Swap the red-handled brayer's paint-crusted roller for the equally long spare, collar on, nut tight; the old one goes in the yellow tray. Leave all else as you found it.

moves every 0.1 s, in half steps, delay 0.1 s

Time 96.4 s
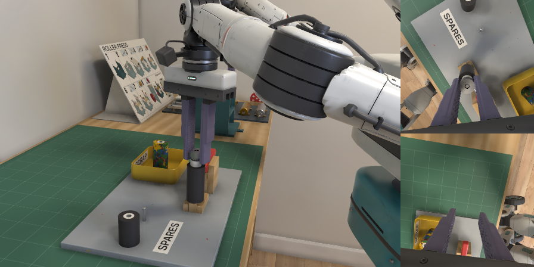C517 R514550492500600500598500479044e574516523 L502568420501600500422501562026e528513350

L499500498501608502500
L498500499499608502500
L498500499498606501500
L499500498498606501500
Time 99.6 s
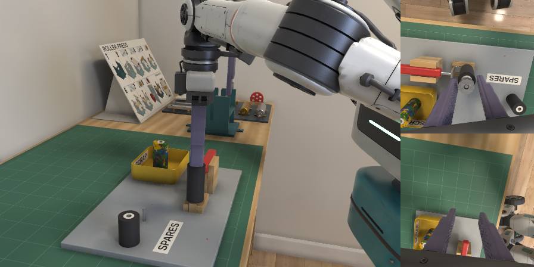C517 R514550492500600500598500479044e574516523 L502568419500600500512500401038e530506350

L500500500500396500500
L500498500500396500500e511478503
L500500500500402500500
L500500500500440500500
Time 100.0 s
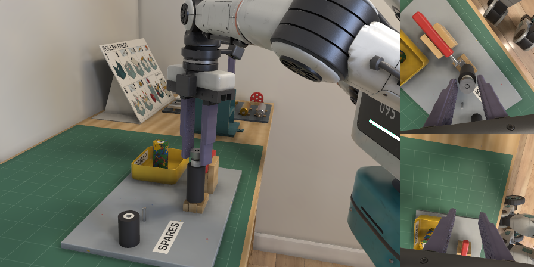C517 R514550492500600500598500479044e574516523 L502568419500600500578500438038e532502351

L500500500500480500500
hold
L500500500500500500478
hold
hold
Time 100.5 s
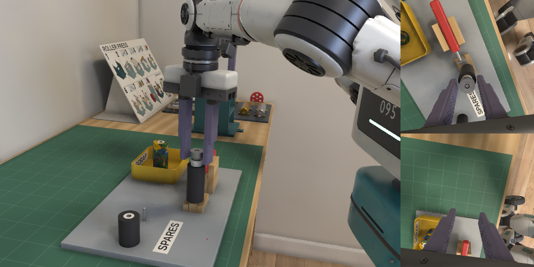C517 R514550492500600500598500479044e574516523 L502568419500600500588500453038e533501351

hold
hold
hold
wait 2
L500500500500542500500
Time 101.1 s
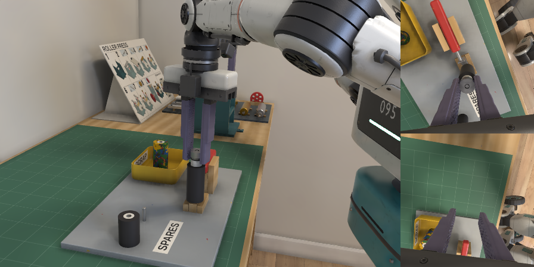C517 R514550492500600500598500479044e575516523 L502568419500600500588500453026e533501351

L500500500500586500500
L500500500500600500500
L500500500500600500500
L502500499500602500500
